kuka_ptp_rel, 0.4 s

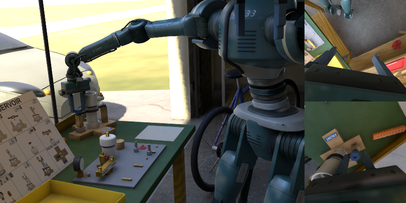R joints 83 64 -108 49 -76 70 -117, 468 -601 129, 1 0 -100, 99 16 1, 40. L joints 144 68 -103 118 -53 112 -124, 300 292 482, 0 0 -100, 0 100 0, 110. Torso joints 463. Base. Camera 932 961 579, -45 -85 -26, -88 48 -6

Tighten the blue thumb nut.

R: PTP_REL {A1 -0.43, A2 0.06, A3 0.89, A4 -0.02, A5 -0.49, A6 0.26, A7 -10.32}
R: GRIP(0.0)
